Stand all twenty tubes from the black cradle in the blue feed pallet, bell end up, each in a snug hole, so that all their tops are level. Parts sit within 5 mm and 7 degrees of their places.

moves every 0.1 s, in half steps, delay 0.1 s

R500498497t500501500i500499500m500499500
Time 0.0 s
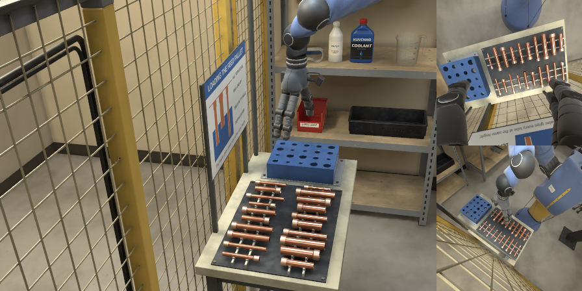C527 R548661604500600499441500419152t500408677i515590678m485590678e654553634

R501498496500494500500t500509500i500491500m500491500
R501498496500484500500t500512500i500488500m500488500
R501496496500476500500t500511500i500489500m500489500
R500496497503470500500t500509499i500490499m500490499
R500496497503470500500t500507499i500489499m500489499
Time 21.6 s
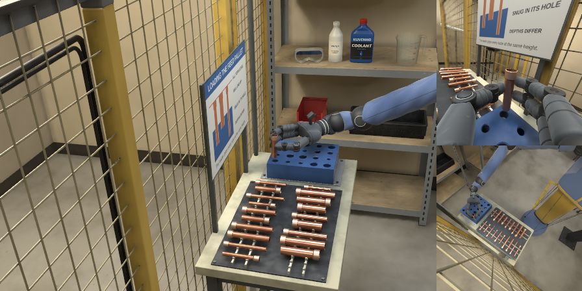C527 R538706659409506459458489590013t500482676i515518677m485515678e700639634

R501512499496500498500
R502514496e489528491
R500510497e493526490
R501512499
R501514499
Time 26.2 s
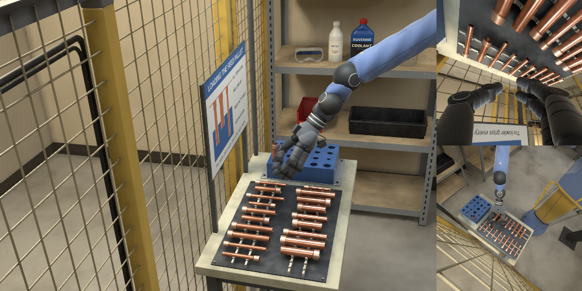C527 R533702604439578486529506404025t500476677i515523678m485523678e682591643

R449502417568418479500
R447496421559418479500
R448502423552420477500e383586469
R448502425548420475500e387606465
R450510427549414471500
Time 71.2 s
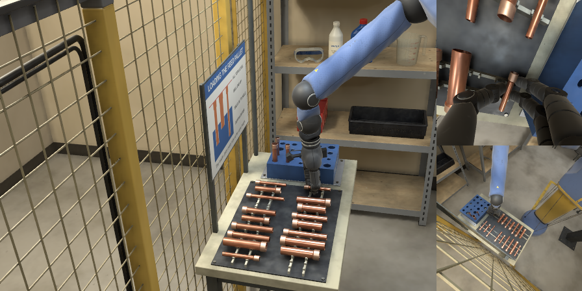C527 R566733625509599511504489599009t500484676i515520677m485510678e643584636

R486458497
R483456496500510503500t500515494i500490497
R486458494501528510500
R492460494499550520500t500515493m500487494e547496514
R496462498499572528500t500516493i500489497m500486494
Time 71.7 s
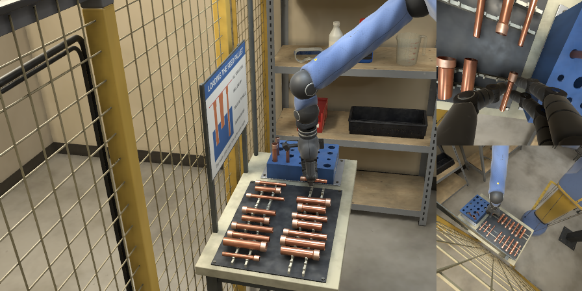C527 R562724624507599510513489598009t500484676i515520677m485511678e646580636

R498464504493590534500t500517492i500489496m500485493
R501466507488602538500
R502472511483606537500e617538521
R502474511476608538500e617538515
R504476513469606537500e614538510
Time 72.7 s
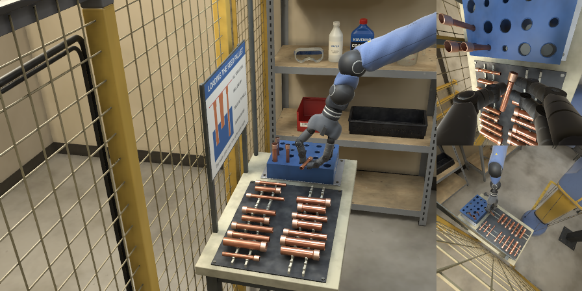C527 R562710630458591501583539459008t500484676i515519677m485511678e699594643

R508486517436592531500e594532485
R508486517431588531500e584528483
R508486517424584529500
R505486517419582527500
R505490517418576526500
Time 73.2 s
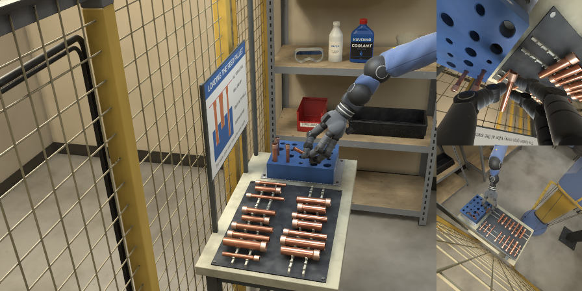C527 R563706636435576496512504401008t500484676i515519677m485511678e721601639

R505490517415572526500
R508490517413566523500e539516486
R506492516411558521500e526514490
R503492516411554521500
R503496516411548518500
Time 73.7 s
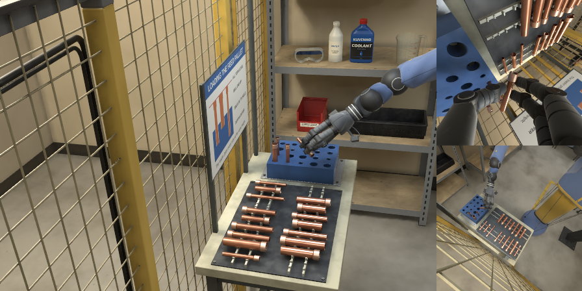C527 R563703641418556491461432438008t500484676i515519677m485511678e732605635

R503494516410544517500
R502496514409538518500
R501496513409534518500
R499500514409528515500e489532499
R498500515407524514500e482536501
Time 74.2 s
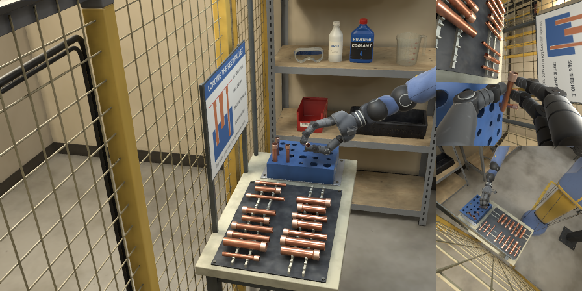C527 R564701646407534487464410525008t500484676i515519677m485511678e735612634

R495500515407520514500e480544499
R494506514412516513500e475550499
R491510511419512512500
R488514508436508510500
R490518504457504506500
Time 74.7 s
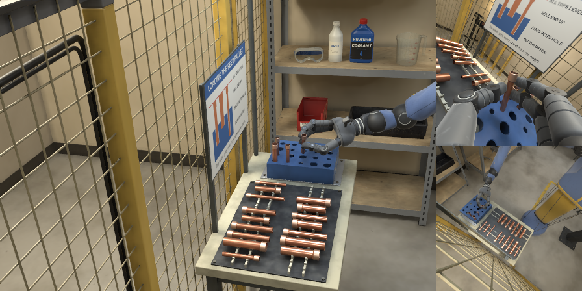C527 R562702650402512484480456588008t500484676i515519677m485511678e730622634

R492520500480502505500
R497520497
hold
hold
R499496496
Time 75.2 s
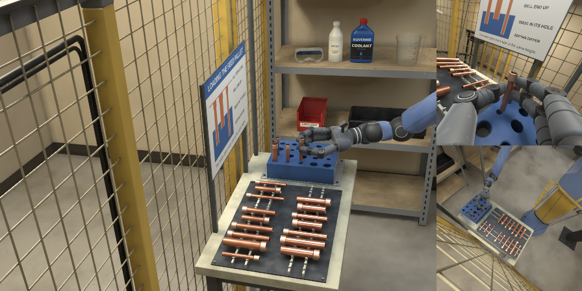C527 R561707652401506484483474595008t500484676i515519677m485511678e726629633

hold
R500498497499500499500
R499498496494500497500
R496500496492500497500
R496502496493500498500
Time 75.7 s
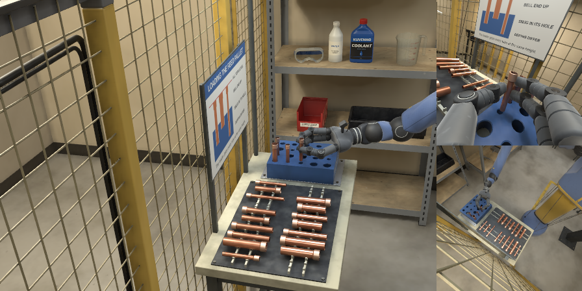C527 R561707651402507484483476595008t500484676i515519677m485511678e726629633

R499504496496500498500m500484493
R500506497
R500510497
R500514497
R500516497
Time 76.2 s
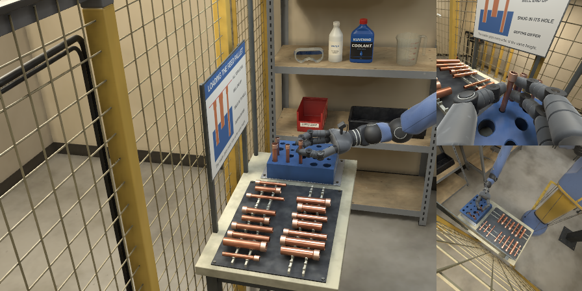C527 R560710651402507484482479596008t500484676i515519677m485511678e725630633

R500514497
R500512497
R500508497
R500504497
hold
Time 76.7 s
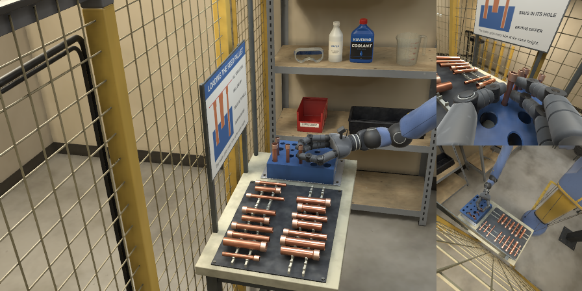C527 R560714651402507483482479596008t500484676i515519677m485511678e724633632

hold
Rt500512495i500493498m500488495
Rt500503499i500498500m500496499
Rt500499500i500501500m500501500
Rt500498500i500502500m500502500
Rt500497500i500503500m500503500
Rt500496500i500504500m500505500
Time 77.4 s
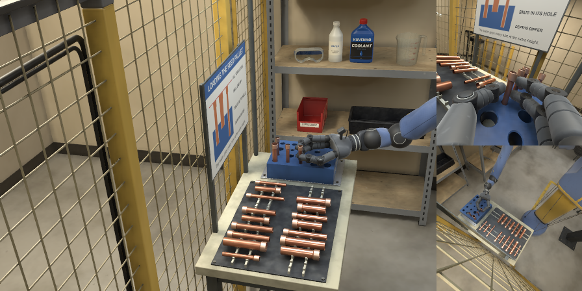C527 R560715651402507484482479596012t500482676i515521678m485512679e724633632

Rt500493500i500507500m500513500
Ri500504500m500511500
Ri500501500
Ri500498500
R503496497m500500499
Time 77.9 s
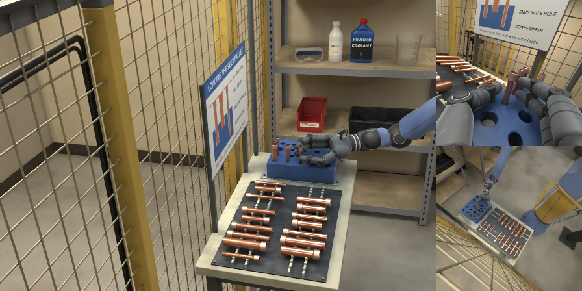C527 R560715651402507484482479596028t500475676i515527678m485524679e724633632

R514494501e501496501
R527492503e508490500
R538484503
R547476501507500499500
R546470494524498497500
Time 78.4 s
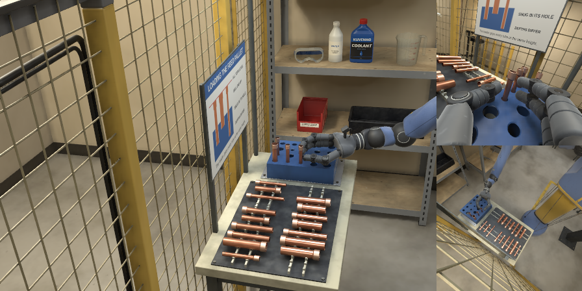C527 R565713652402507484483479596028t500475676i515525678m485524678e727630632

R540466488544494495500
R532468476567490493500
R526470466581486491500
R516474458588482490500
R508478455587478489500
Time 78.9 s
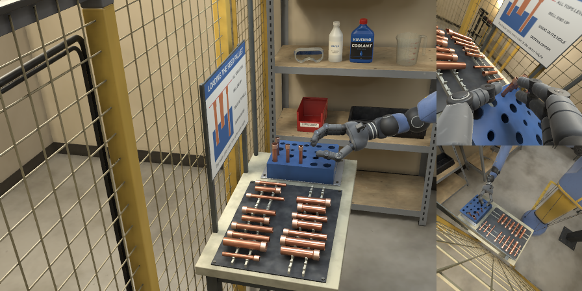C527 R574707648403519485476439576028t500474676i515525678m485524678e739617632

R502482455587474489500
R498484456590470489500
R495486453591466487500
R491486449591460487500e498476504
R490486447591456485500
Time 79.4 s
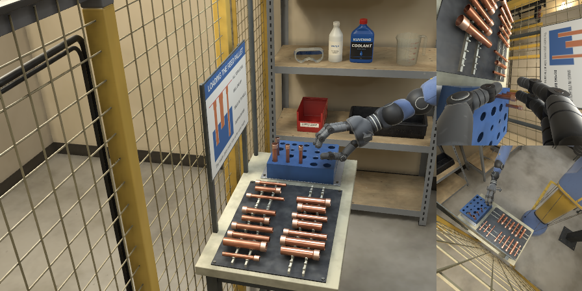C527 R575703637409540487460408502028t500474676i515525678m485524678e744608631

R487486444596448483500
R486490440596444483500
R483492443590440483500
R480492440590434480500
R477492439587428480500e439494523
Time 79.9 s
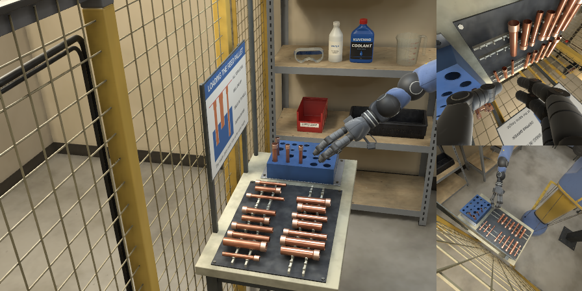C527 R572702623421560491471450419028t500474676i515525678m485524678e740605633

R477496439586422479500
R475496439580418478500
R475498437575416475500
R473498438572414475500e390488527
R473500438566410475500e374482522
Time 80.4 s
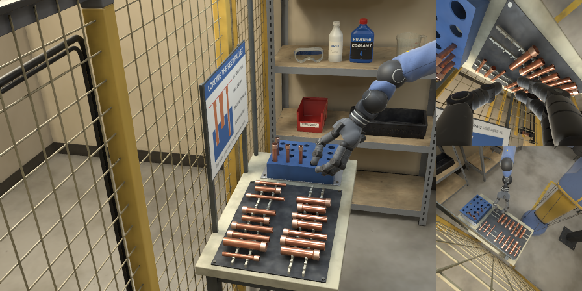C527 R567702608439579495536522410028t500474676i515525678m485524678e721604639

R472500436562404473500e366480519
R472504436558402472500e355476513
R470506438552402471500e348472506
R469508436547400471500e346472497
R469510436541396468500e342472490
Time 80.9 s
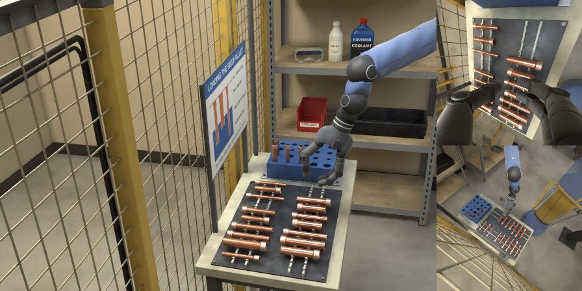C527 R561704592461592500591539490028t500474676i515525678m485524678e686598643

R469512436536396468500
R470518438530396467500e343472470
R470520438524396467500e348472460
R471524445518406470500
R477530454513420472500
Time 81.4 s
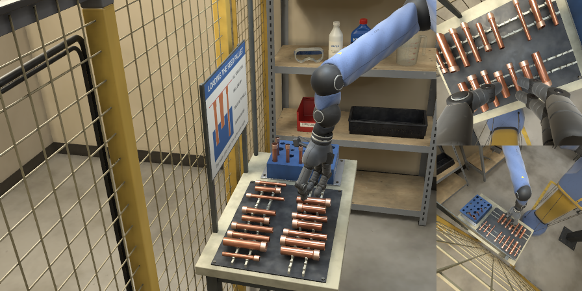C527 R553709577485599504561506579028t500474676i515525678m485524678e646590637

R485534468507442480500
R490536480503464489500
R498534491503482494500
R499530496
R500520497
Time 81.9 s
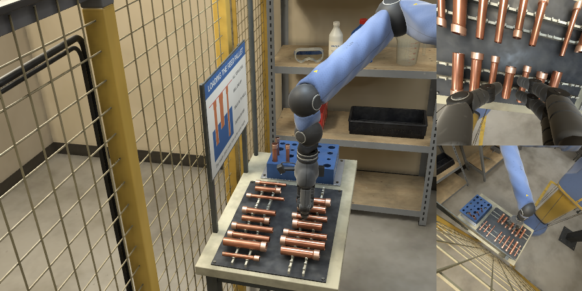C527 R550718570498600507518494598028t500474676i515525678m485524678e626592629

R500508497
hold
hold
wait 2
R501498499
hold
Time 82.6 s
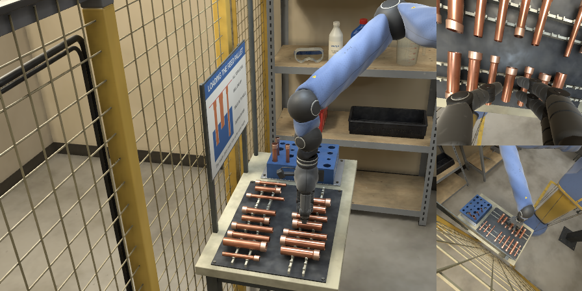C527 R549721570498600507518493598028t500474676i515525678m485524678e626594629

hold
Ri500502500m500498500
Rm500496500
hold
hold
hold
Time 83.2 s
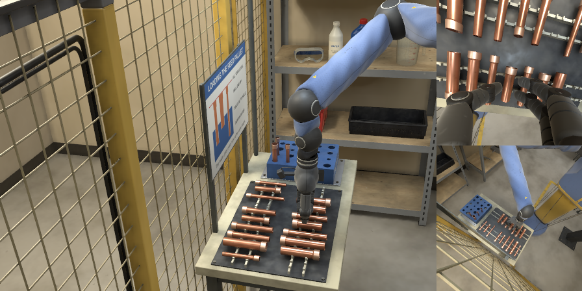C527 R550721570498600507518493598027t500474676i515527678m485521678e626594629

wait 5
R501508499
R501520501499502501500
R501526501
R501526501
R500524500e500512500
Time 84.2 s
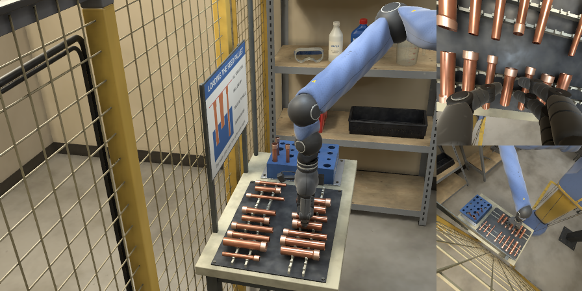C527 R550726571498600506519494598027t500474676i515527678m485520678e627597629

R499522499
R499514499
R501510499
hold
hold
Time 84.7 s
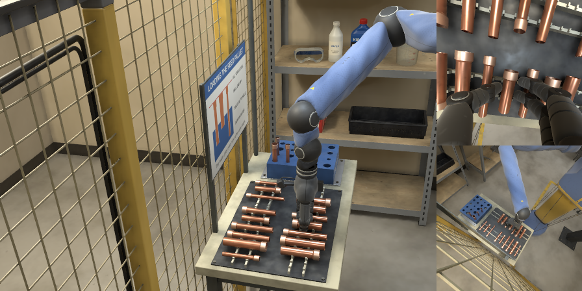C527 R549731571498600506519494598027t500474676i515526678m485520678e626599628

Ri500500501m500501501
R500498497
Rt500504500i500497500m500497500
Rt500505500i500494500m500495500
Rm500495500
Rt500504499i500497499m500498499
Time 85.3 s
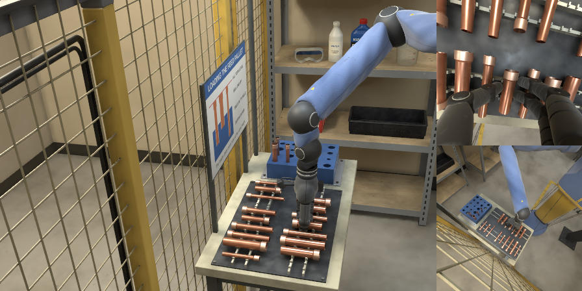C527 R549731571498600506519494598023t500476677i515525678m485519678e626600628

Rt500512495i500491496m500492496
Rt500521491i500485494m500485494
R500496497t500523490i500483494m500483493
R500484497i500483494m500483493
R500472497
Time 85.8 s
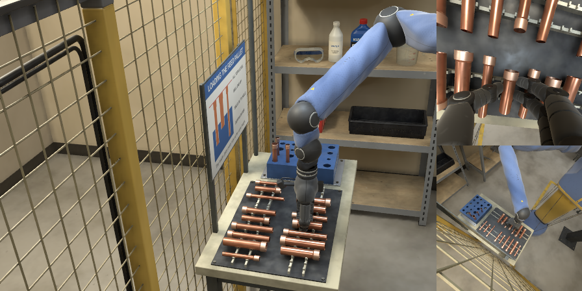C527 R549731571498600506519494598020t500478676i515523678m485518678e626600628

R501458499m500482493
R501450499500504500500
R503448506497518506500
R509452513495536513500
R516456526491558519500
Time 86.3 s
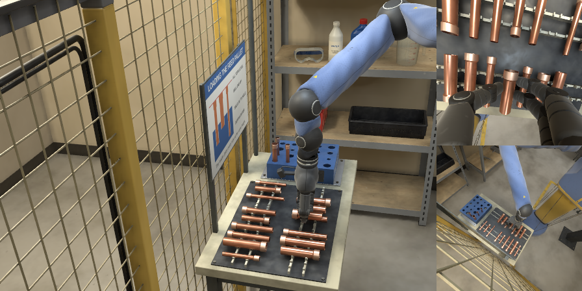C527 R550721572496600506524495597020t500478676i515522678m485518678e629594630

R520458533485578522500e610506541
R524460541478594526500e634510543
R523462546472602528500e651520538
R525466548465604527500e663528533
R523470546459602526500e659530520
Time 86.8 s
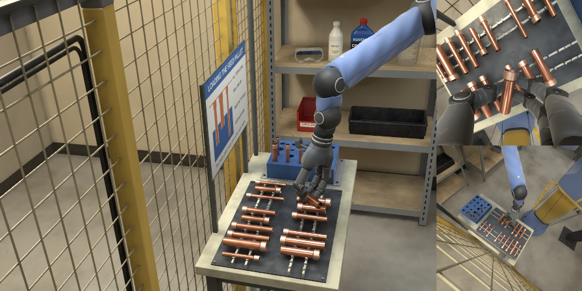C527 R554711582478597499581519555020t500478676i515522678m485518678e659596640

R523476546454602523500e661534513
R523476549448600523500e656530502
R523478549444596521500e649524494
R525478548438594521500e641520486
R523480549433590518500
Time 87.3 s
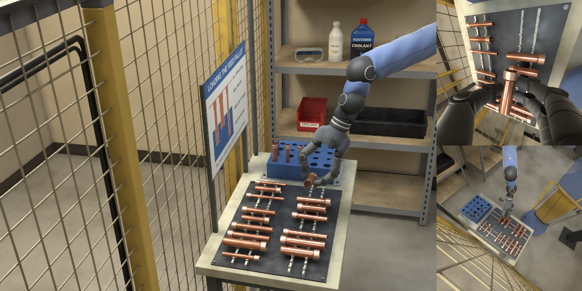C527 R560704595454588491582539458020t500478676i515522678m485518678e697602643

R523482549428588516500
R522484548424584515500
R522486548419580515500
R522486551413576511500
R522488551412570510500
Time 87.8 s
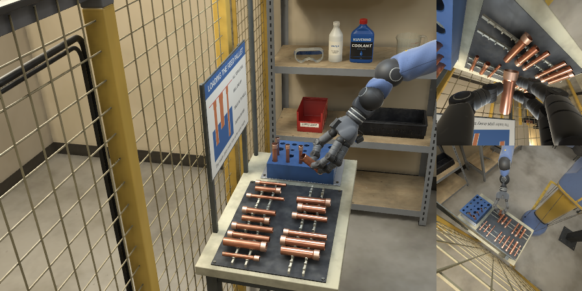C527 R565699609432572483518493402020t500478676i515522678m485518678e727606637

R519490548410564508500
R519492548408560508500e545498484
R518492546408554506500
R516494545408548506500
R516498542408540503500
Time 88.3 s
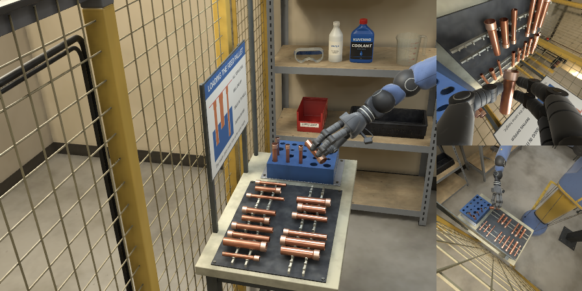C527 R570696622417550476470423444020t500478676i515522678m485518678e741606632

R514498542408536503500
R511498542411532503500
R511502539411526500500
R510504537412522501500
R507506537412518499500
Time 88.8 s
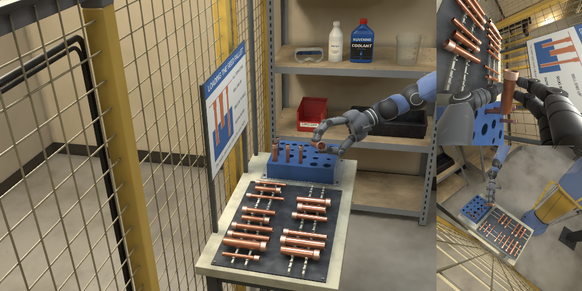C527 R573696634408527471464411530020t500478676i515522678m485518678e743610631

R504510537412514499500e471542504
R501512537415512499500
R497520535416508500500
R496526531425504501500
R493532522445502502500
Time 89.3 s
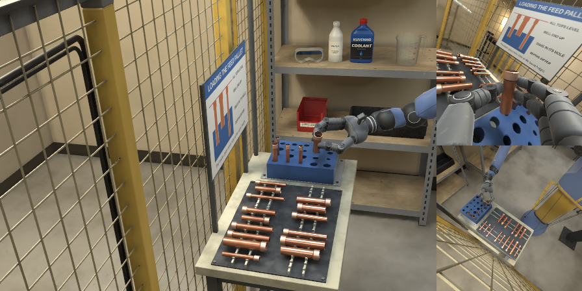C527 R574698645405506469469461587020t500478676i515522678m485518678e737621631

R492534512469500501500
R494532503484500501500
R497524497
hold
hold
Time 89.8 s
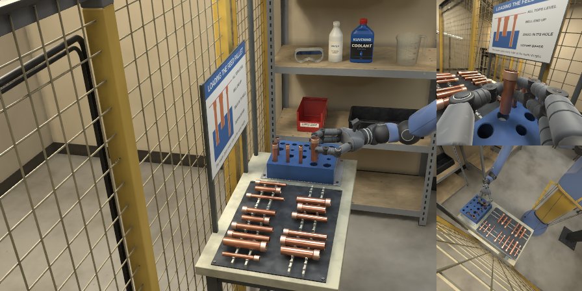C527 R573707648405497468469488594020t500478676i515522678m485518678e730633630

hold
R500498497
hold
hold
R500498497
R500500497496500498500
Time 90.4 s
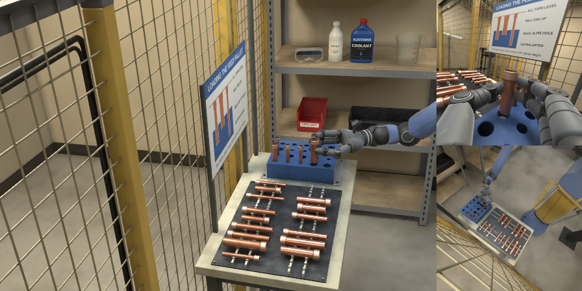C527 R572708648405497469469488594020t500478676i515522678m485518678e730634630

R499504496493500498500
R499506496
R499508496e483512502
R499508499e487510501
R499510499e486516499
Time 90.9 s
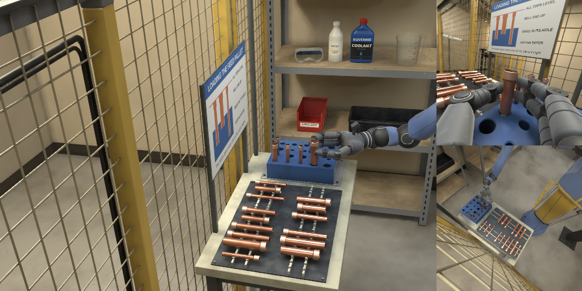C527 R572710648405496469469491595020t500478676i515522678m485518678e729635630

R500514497e489520497
R502514496
R502512496
R500510497
R500506497
